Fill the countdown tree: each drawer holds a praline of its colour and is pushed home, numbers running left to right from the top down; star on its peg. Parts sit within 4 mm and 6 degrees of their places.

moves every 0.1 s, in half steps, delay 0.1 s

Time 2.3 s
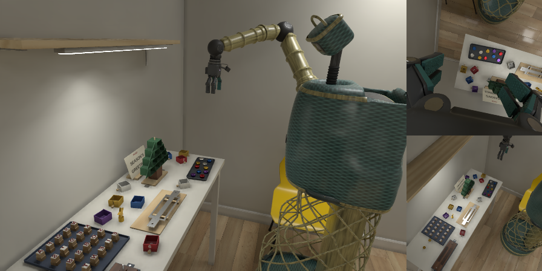C520 R515572625500600500469500405112e617490682

hold
B500500506
B500500521
R498500496 B500500539
B500500549
B500500548
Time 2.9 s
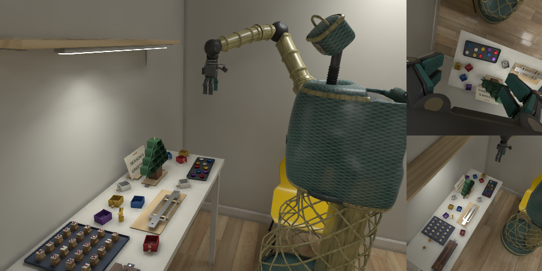C520 R507573611500600499478500402112e603490678

B500500537
B500500519
B500500505
R502500504 B500500502
B500500503
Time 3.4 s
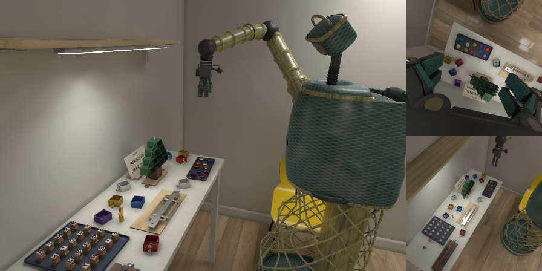C520 R503572600500600500485500401112e594490674

B500500505
B500500506
R501498498 B500500507
B500500509
B500500511
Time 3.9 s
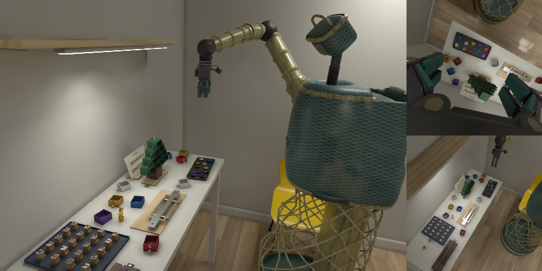C520 R501572597500600500488500401112e590490673

B500500512
B500500512
B500500513
B500500515
B500500516
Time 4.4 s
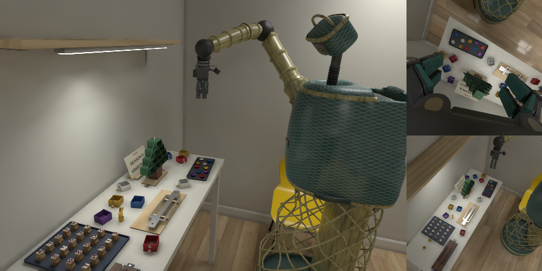C520 R499572589500600500493500400112e584490670

B500500516
B500500517
B500500517
B500500517
B500500518
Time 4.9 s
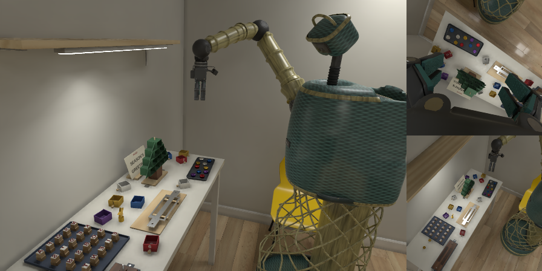C520 R496572579501600500499500400112e576490665

B500500518
B500500517
B500500517
B500500517
B500500516
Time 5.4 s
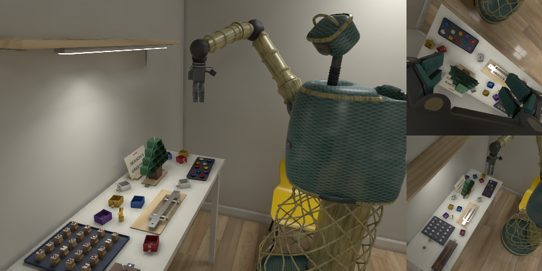C520 R494572568501600500507500400112e568490660

B500500516
B500500515
B500500514
B500500513
B500500512
